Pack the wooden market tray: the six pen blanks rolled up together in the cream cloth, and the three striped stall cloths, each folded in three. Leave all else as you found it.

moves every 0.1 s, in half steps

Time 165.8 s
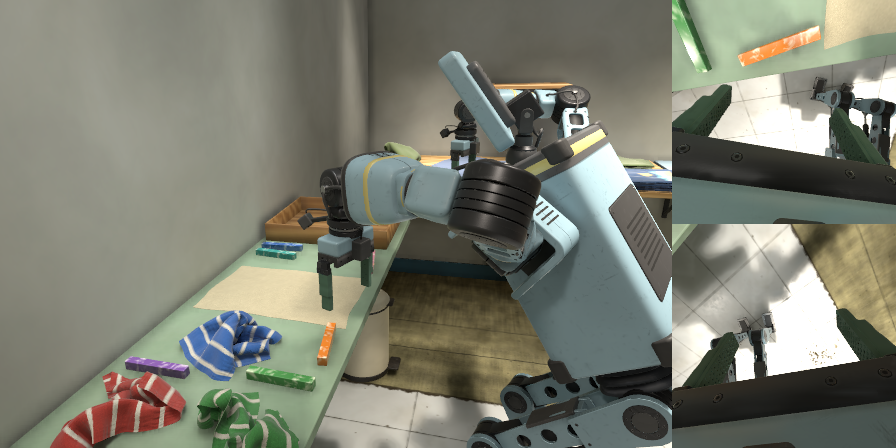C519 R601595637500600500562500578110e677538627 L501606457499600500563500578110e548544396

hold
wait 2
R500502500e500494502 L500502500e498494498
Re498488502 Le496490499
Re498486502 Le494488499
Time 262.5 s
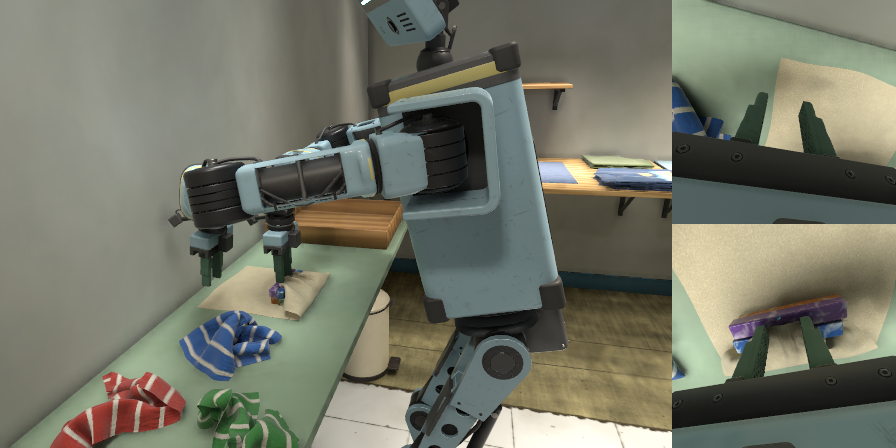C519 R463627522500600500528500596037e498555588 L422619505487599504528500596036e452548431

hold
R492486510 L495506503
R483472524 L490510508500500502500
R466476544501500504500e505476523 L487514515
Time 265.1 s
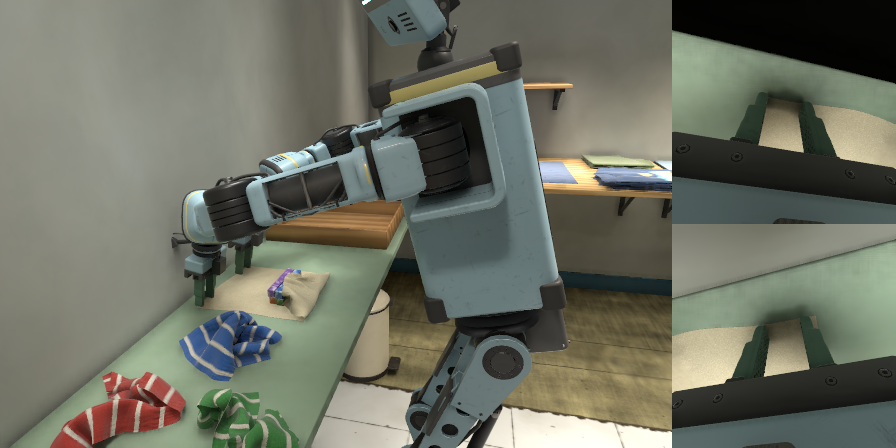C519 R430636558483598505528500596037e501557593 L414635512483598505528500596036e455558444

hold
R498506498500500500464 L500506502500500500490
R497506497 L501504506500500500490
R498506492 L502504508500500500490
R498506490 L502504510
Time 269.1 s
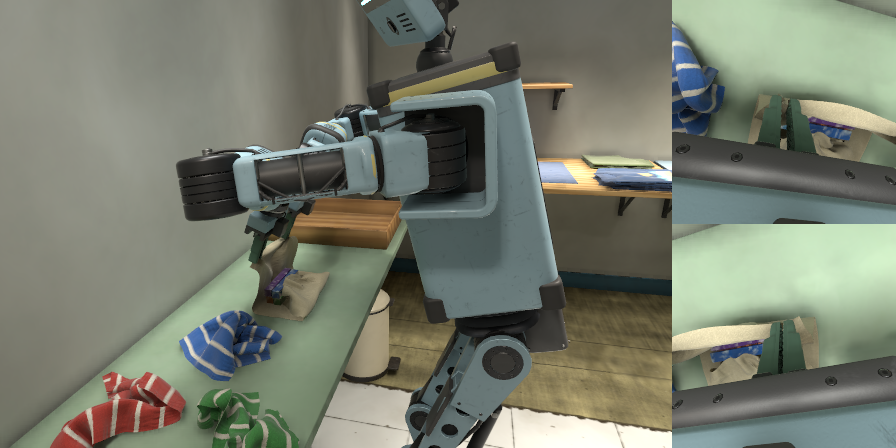C519 R463608545463592510528501596002e510543610 L449606505463592511528500596008e452543425

R554512484505502513500 L554512484505500513500
R550520485505500513500 L552520485505500513500
R548528486503500514500 L550526485503500514500
R548532488503500514500 L548530488503500514500
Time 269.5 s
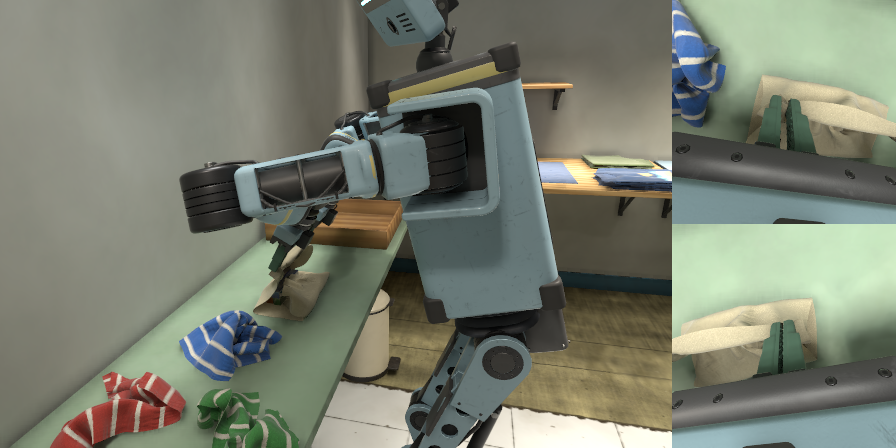C519 R474613542453587513528501596002e511549609 L461611501453587514528500596008e452548426

R545536488505500513500e497534484 L545536488505500513500e504532520
R538540488505500513500e494536481 L541540489505500513500
R534546489502500512500e498544480 L536546488502500512500
R533548491502500512500e503548483 L532548489502500512500
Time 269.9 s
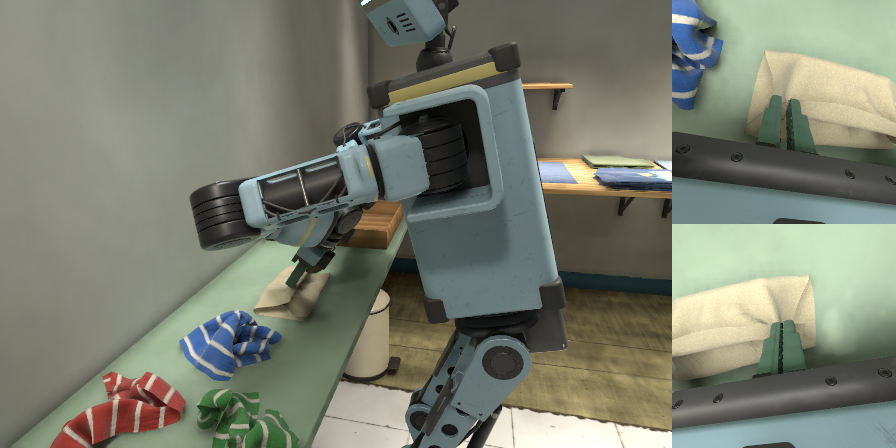C519 R483622539445582516528500596002e510557606 L469621499445582516528500596008e454556430

R523538493502500510500e503538483 L523538493502500510500
R515526495501500506500 L514524497501500506500
R508514498 L508514498
L504506499
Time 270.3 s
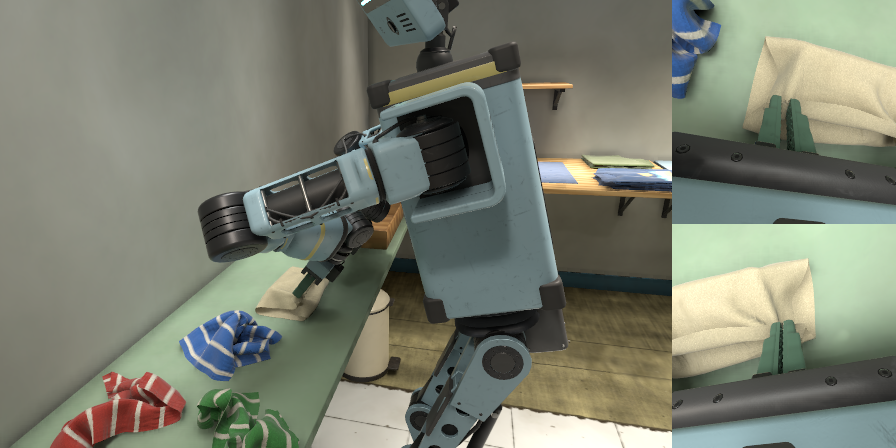C519 R486627538441579516528501596002e511564603 L472625498441579517528500596008e456562433

R500500500500500500500 L500502500500500500500
hold
hold
hold
R504500499 L504500499
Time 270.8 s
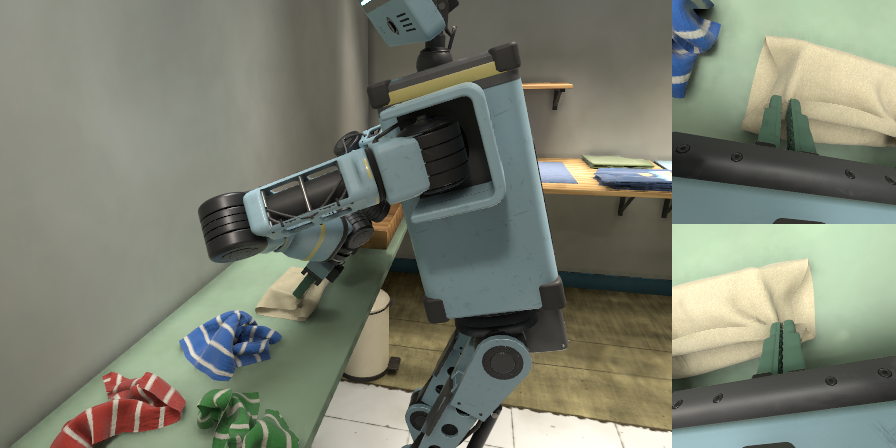C519 R486627538441579516528501596002e511564603 L472625498441579517528500596008e456562433

R508502498499500496500 L507500496500500498500
R512502498499500494500 L513500495499500494500
R516500497499500494500 L517500494498500492500
R518500496499500494500 L519502494498500492500
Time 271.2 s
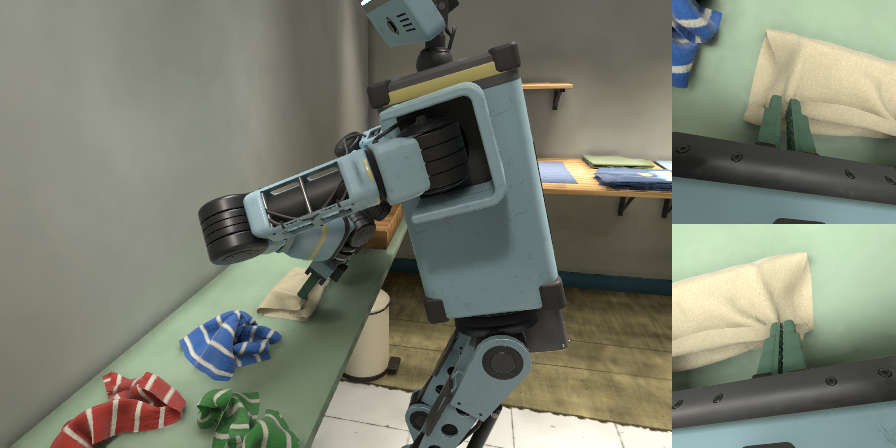C519 R489627538444582516528500596002e511564603 L476626497445582517528500596008e456563432

R518502496498500492500 L517500494499500494500
R518502496498500492500 L517500494497500495500
R515500495498500492500 L519502494496500493500
R516500497498500492500 L519502494498500492500
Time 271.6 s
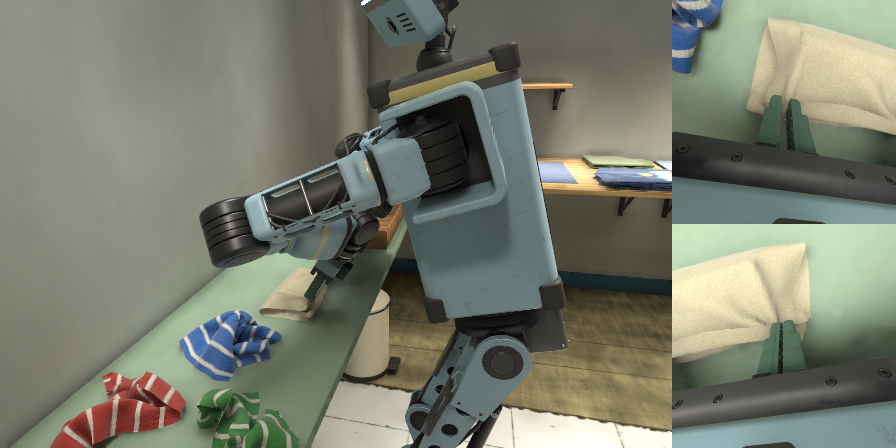C519 R492627537449585514528500596002e511565603 L480626496449585515528500596008e456564432

R516502497497500495500e498498500 L517500494498500492500e500498502
R514502497497500495500 L513500495
R510500498499500496500 L509500496499500496500
hold
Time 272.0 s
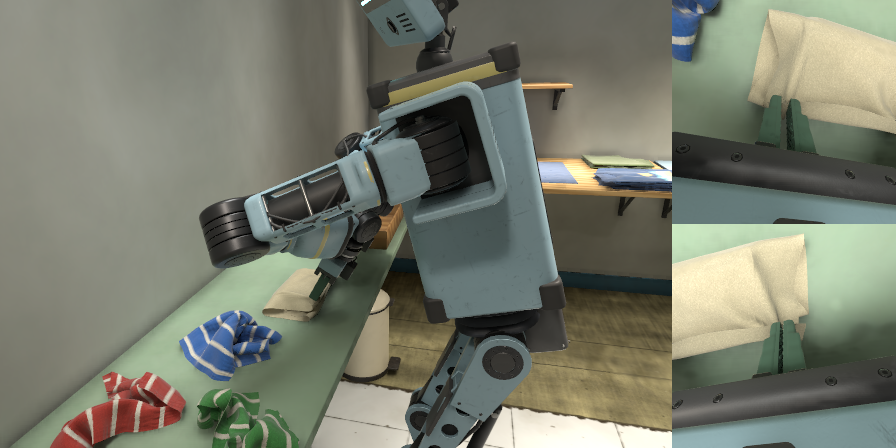C519 R495628536452587513528501596002e511565604 L482626495452587515528499596008e456564432

hold
hold
hold
hold
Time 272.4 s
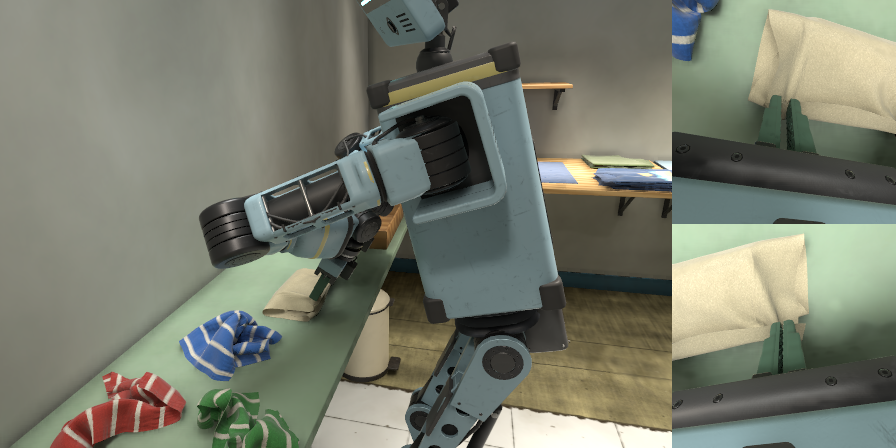C519 R495628536452587513528501596002e511565604 L482626495453587515528499596008e456564432

L500500500
hold
hold
hold
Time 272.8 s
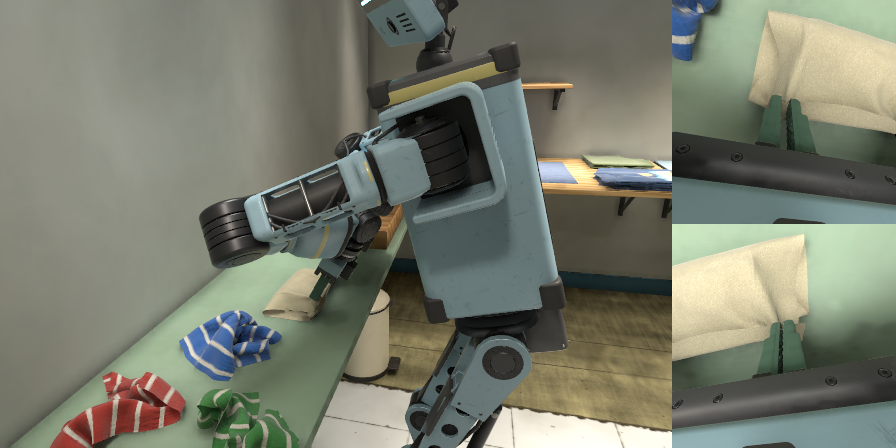C519 R495628536452587513528501596002e511565604 L482626495453587515528499596008e456564432

hold
hold
hold
hold
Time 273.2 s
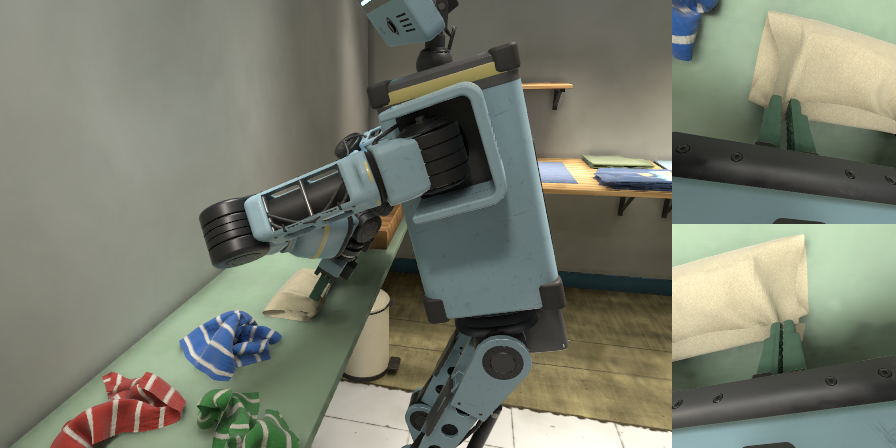C519 R495628536452587513528501596002e511565604 L482626495453587515528499596008e456564432

hold
hold
hold
hold
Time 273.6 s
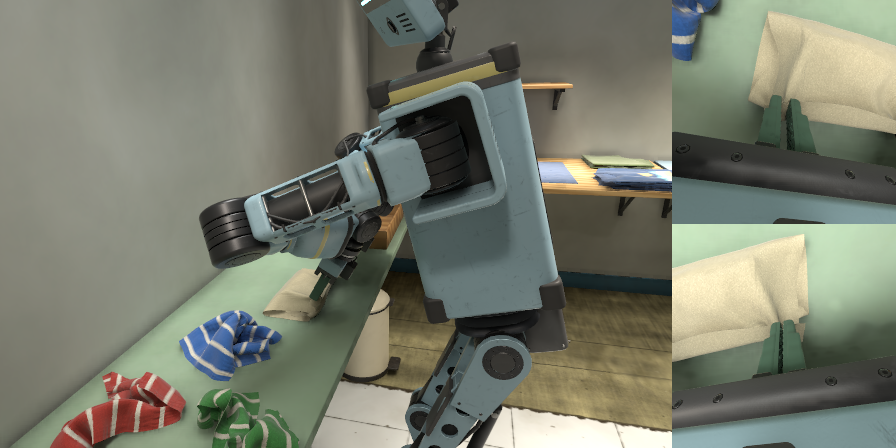C519 R495628536452587513528501596002e511565604 L482626495453587515528499596008e456564432

R492490502499500496500 L493490504497500497500
R484478503498500492500 L483478506497500495500
R477466507498500488500 L475468507496500491500
R471458508497500486500 L470460511497500486500
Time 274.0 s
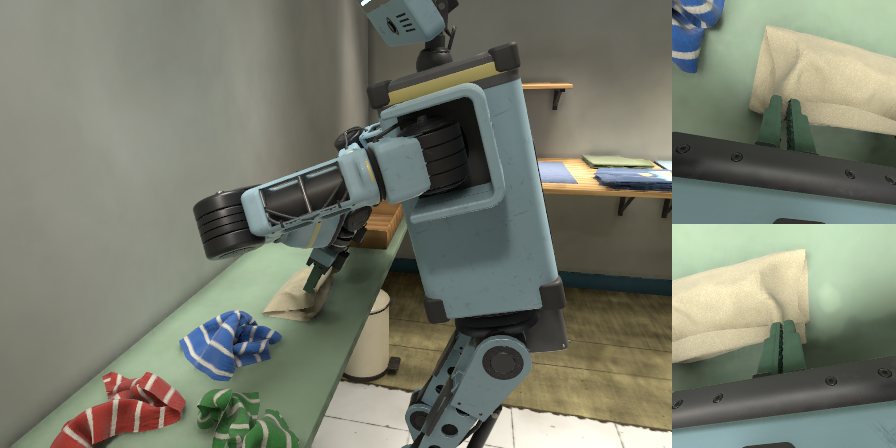C519 R491622537458590512528500596002e511560606 L478620497458590513528500596008e455560430

R467456509495500485500 L466458511496500482500
R463460510494500481500e502452518 L464462512494500481500e490454482
R461464510493500479500e499452515 L462464512494500481500
R461464510493500479500 L460464513494500481500
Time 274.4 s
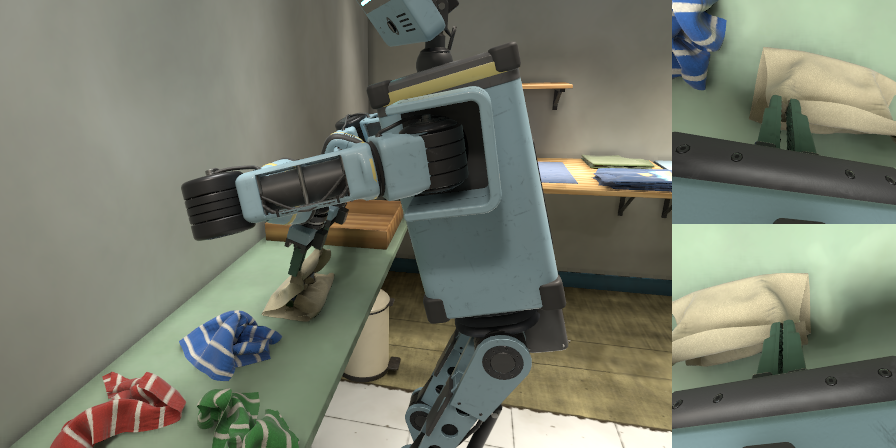C519 R483613539472596508528501596002e511550610 L470612499471595509528500596008e453550426

R462468512495500478500 L459466511493500479500
R457470511495498478500 L458468513493500477500
R455478512493498477500 L456478513493500475500
R452484514493500475500 L452484514493500475500
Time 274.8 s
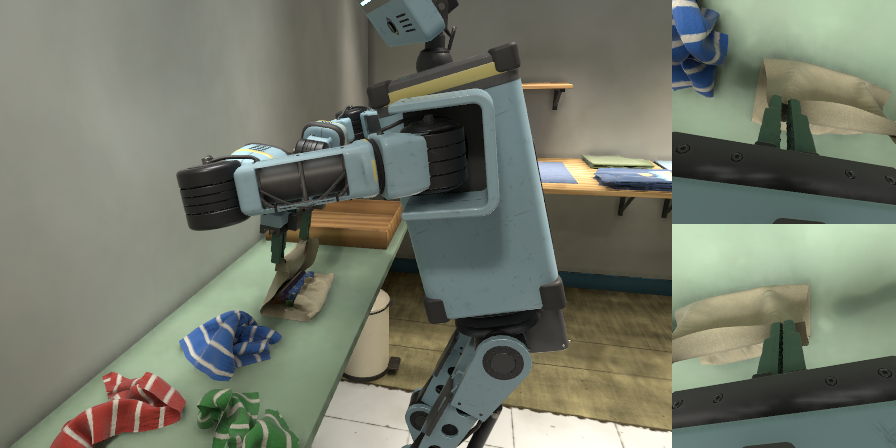C519 R473607542489599503528500596002e511545610 L460606502489599504528500596008e452546424

R450488515492500473500 L452490514493500475500
R452494512492500473500 L452494514492500473500
R454504514492500473500 L453502512492498471500
R458508513492500473500 L457508511492500471500
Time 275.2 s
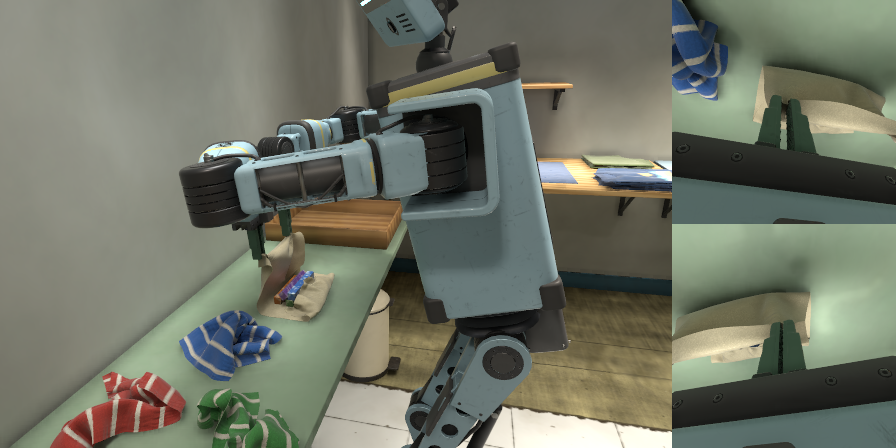C519 R463607545510599496528501596002e507544606 L450605505511599498528499596008e452546429

R465510509495500477500 L465510509493500477500
R477506505497500484500 L475508507495500487500
R490502502 L489504504497500495500
R498500500500500498500
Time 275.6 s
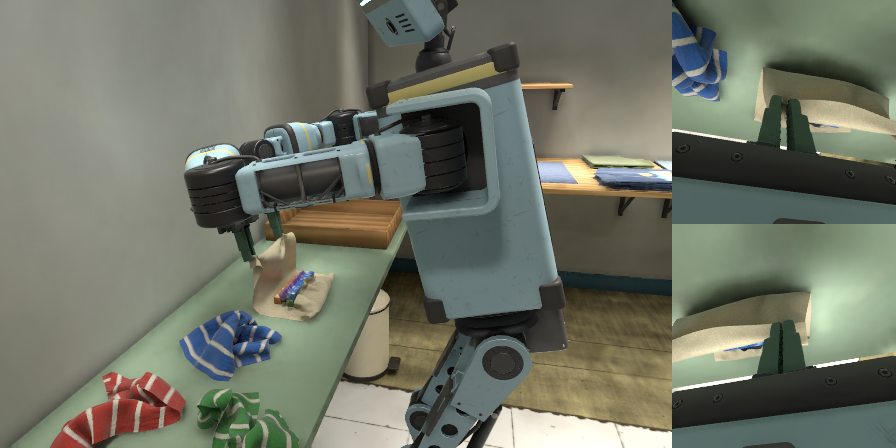C519 R458608546520598494528500596002e503546602 L446606506520598495528500596008e452547434

hold
R500502500
hold
hold
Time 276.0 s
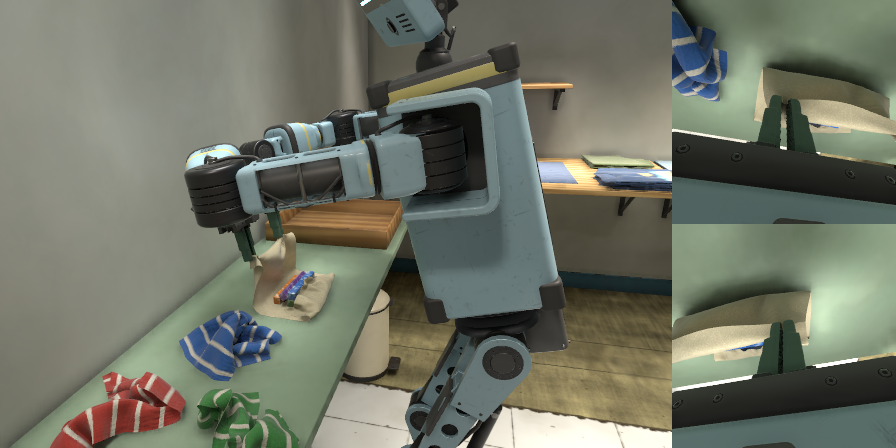C519 R458608546521598494528500596002e503546601 L446606506520598495528500596008e452547434

hold
hold
hold
hold
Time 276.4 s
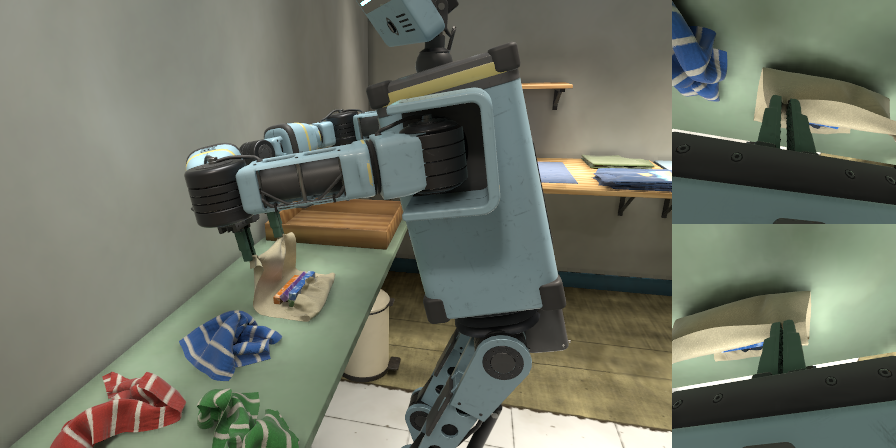C519 R458608546520598494528500596002e503546601 L446606506520598495528500596008e452547434

hold
hold
hold
hold
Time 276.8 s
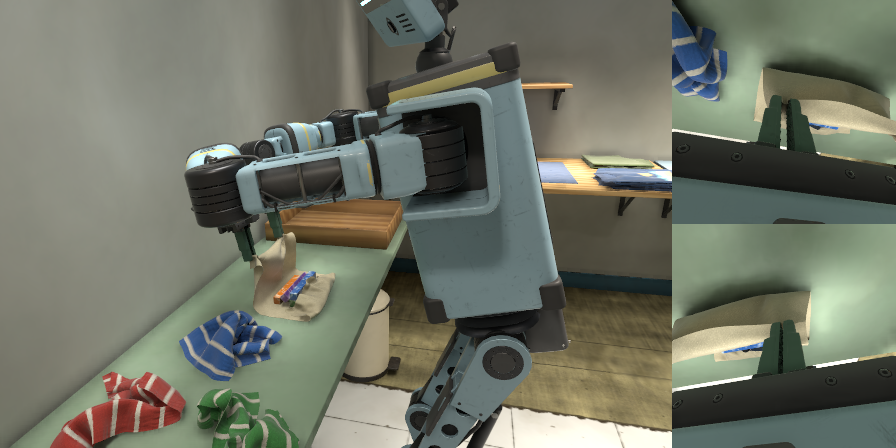C519 R458608546520598494528500596002e503546601 L446606506520598495528500596008e452547434

hold
hold
hold
hold
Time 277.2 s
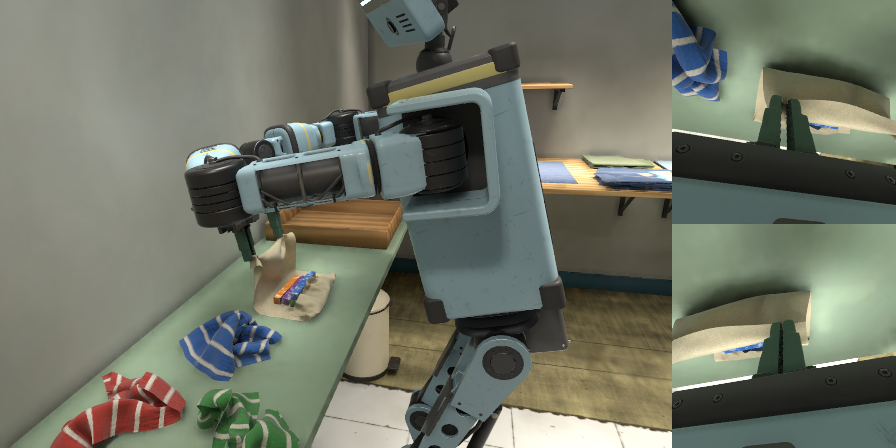C519 R458608546520598494528500596002e503546601 L446606506520598495528500596008e452547434

hold
hold
R483508506501500506500 L483508506501500506500e501494504
R465518509503500514500 L464518512504500511500e500496508
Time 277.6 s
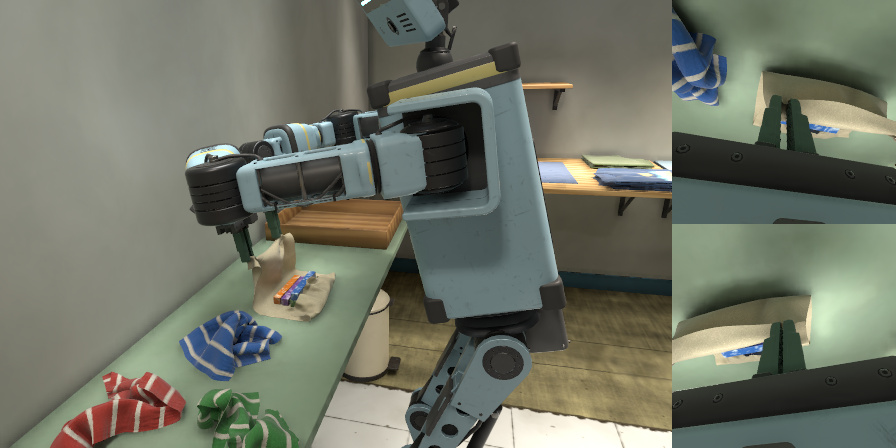C519 R456609547517598494528500596002e503546601 L443607507517598495528500596008e452547435

R448528513507500521500e494500493 L446526516506500519500
R438536517507500525500e494504491 L434534518507500525500
R436538518505500525500e496510489 L435538520507500525500
R442548514505500523500 L443546518507500523500
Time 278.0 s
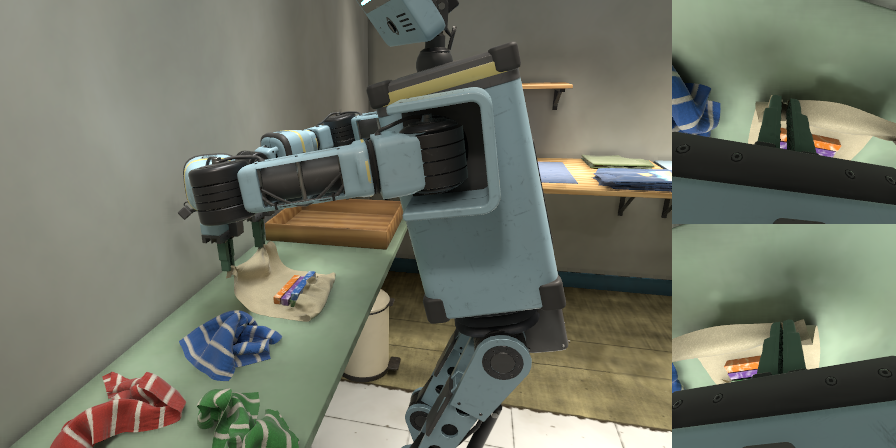C519 R443617551500600499528501596002e502548599 L430615511500600500528500596008e452548438

R448554513507500521500 L446554518507500521500
R452558512506500519500 L450560515506502519500
R455560512504502518500 L456560513506500517500
R463562510503502514500 L462562512505500513500
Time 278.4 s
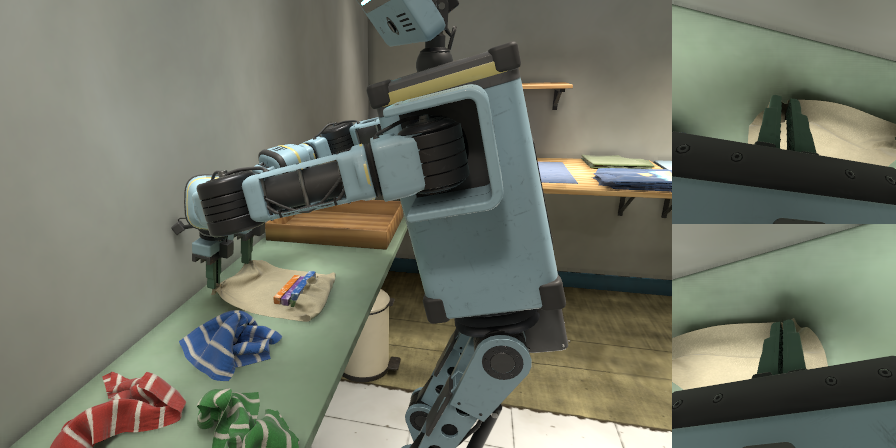C519 R433630554487599503528500596002e501554595 L419628514487599504528499596008e454554442

R473550508502500510500 L471552510502500508500
R481534506 L481536506501500506500
R490516502 L493516504
L498506498
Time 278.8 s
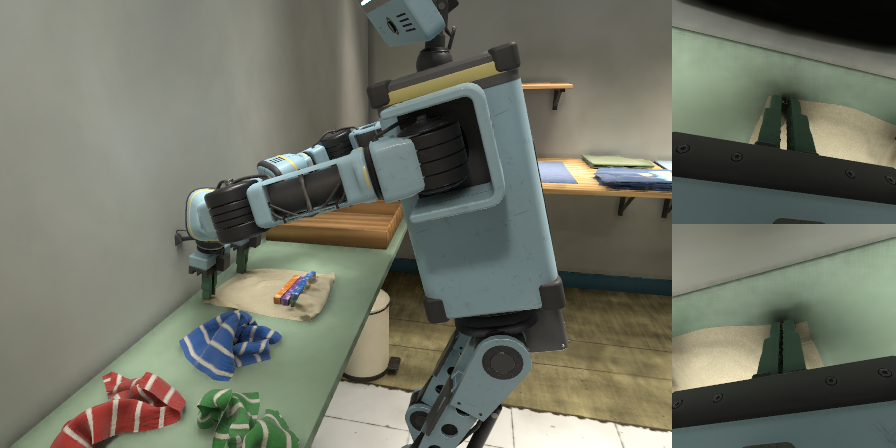C519 R429636555484599504528500596002e500558591 L415635515484599505528500596008e456559445

hold
hold
hold
R503500503500500500534 L499500496500500500528
R504500507 L498498492
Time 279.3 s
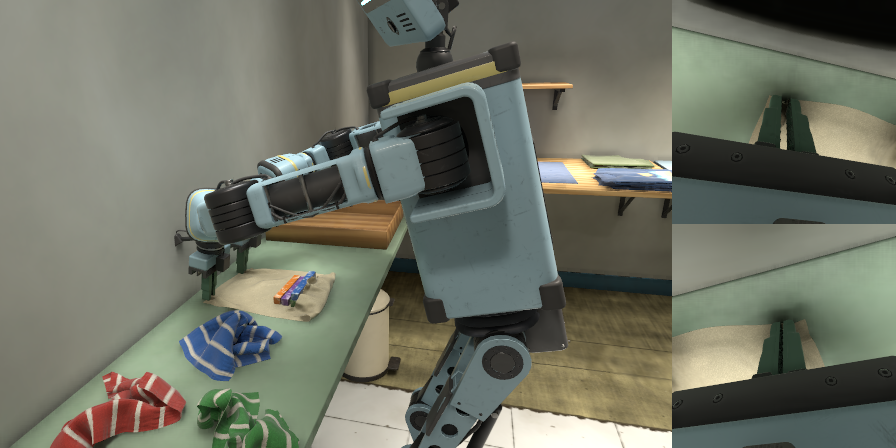C519 R429636555484599504528501596007e500558592 L415635515484598505528500596011e456559445

R502500510 L498498490
R502500510 L496498491
R502500510 L496500493
R502498508 L498500492
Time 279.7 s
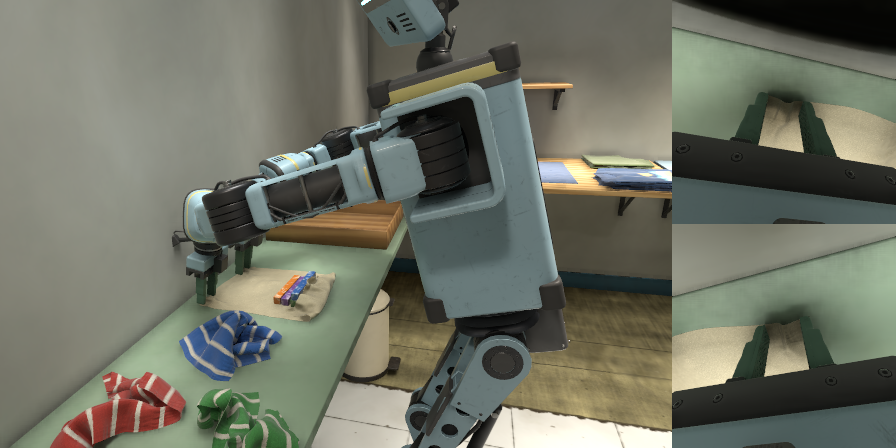C519 R430636557484599504528500596036e501558593 L415634513483598505528500596036e455559443

hold
hold
hold
R506480501e500482510 L503480495e494482491
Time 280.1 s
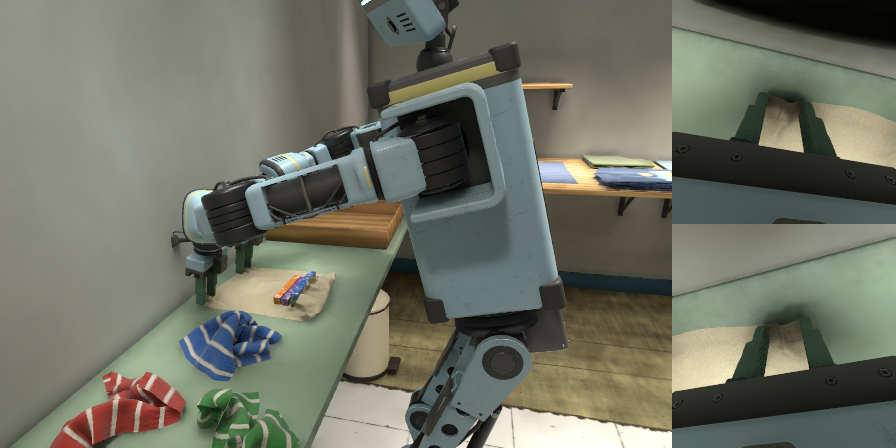C519 R430636558484599504528501596036e501558594 L415634512483598505528500596036e455559442

R514458499e502470520 L510458492
R535452493499500496500 L533450483499500496500
R562460483498500490500 L560462475498500490500
R579468479497500486500 L575468470495500487500
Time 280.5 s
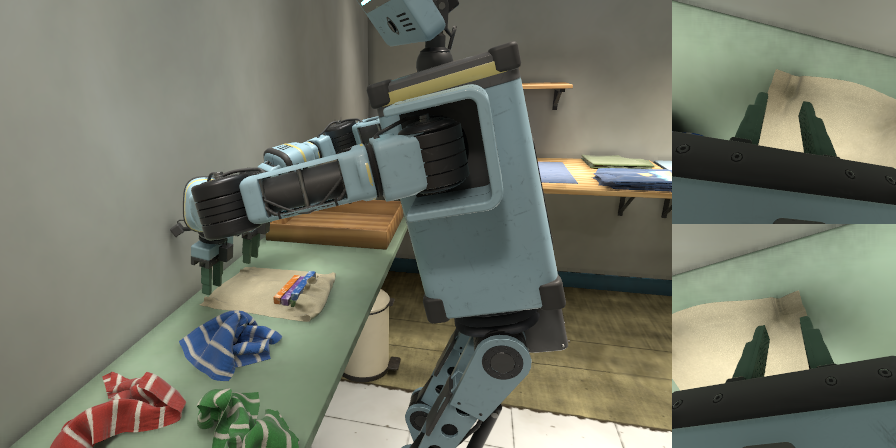C519 R438627556487599503528500596036e504553600 L422625509486599505528499596036e453553435

R587474477497500484500 L585476468495500485500
R591478475495500485500e518486529 L589480469495500485500e498488460
R591480475495500485500 L589480469495500485500e498488464
R593490474498500488500 L589488469498500488500e501496465
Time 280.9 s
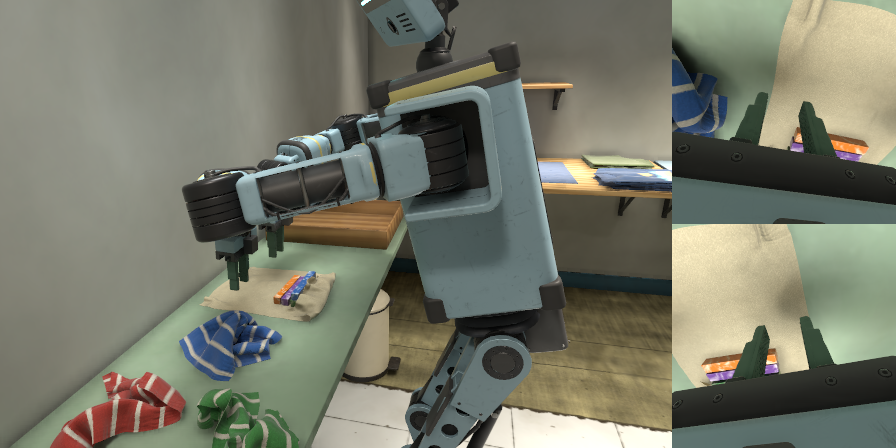C519 R457622550498600500528501596036e508550607 L441620502497600501528500596036e453551426

R590502473499500494500 L590498471498500492500e504504469
R590508473 L590506473e507508474
R584508474 L587508475e506510480
R567508478 L569508479
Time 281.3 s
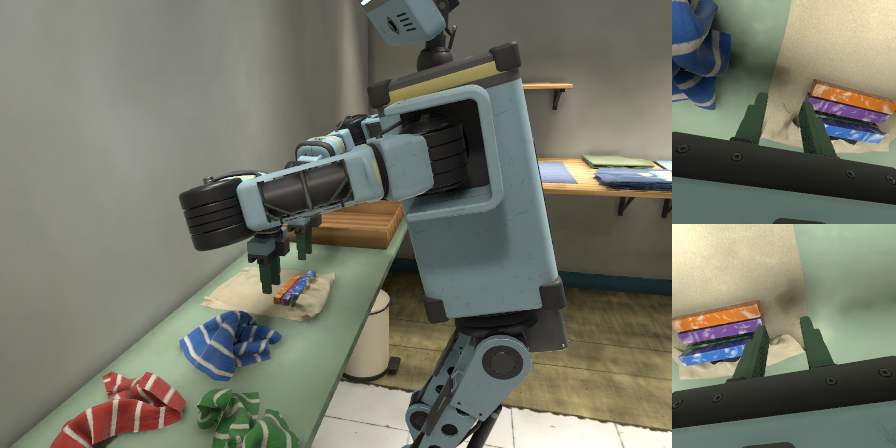C519 R477622544499600500528501596036e512551611 L460621496500600501528499596036e454552420

R546508486 L546508486
R523502493 L521502493
L508502498
hold
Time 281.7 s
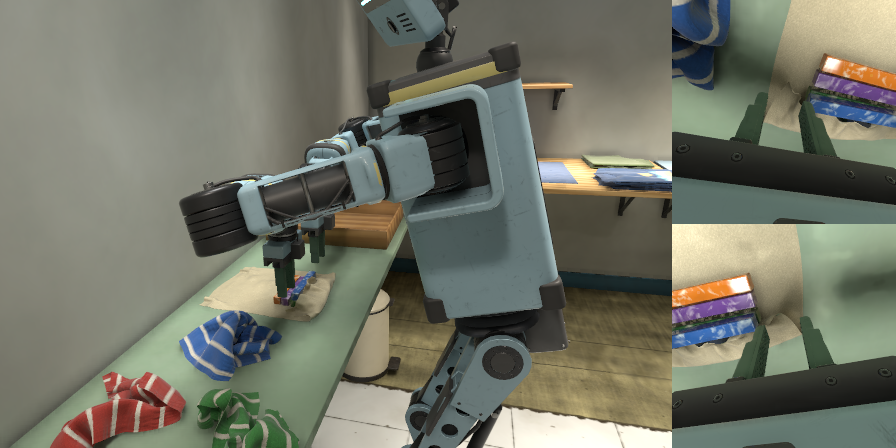C519 R483623542500600500528500596036e513553611 L467622494500600500528500596036e454554419

L500500500
R498500500500500500492 L498500500500500500492
R492506502 L492506502
R486512503 L484512503
